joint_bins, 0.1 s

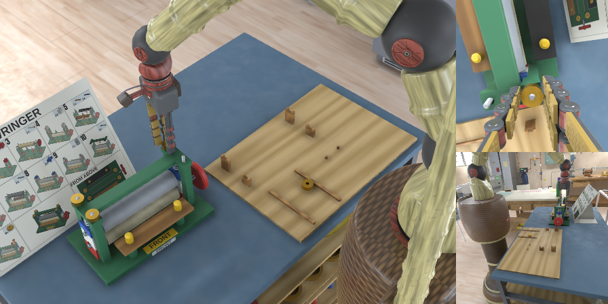R joints -14 28 34 74 0 44 116, 657 160 1051, 0 0 -100, 98 -21 0, 29. Torso joints 407. Base. Camera -244 782 2110, 52 -47 -71, -70 -71 -4

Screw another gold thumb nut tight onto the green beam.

128 129 128 127 128 129 133 36 128 128 128 128
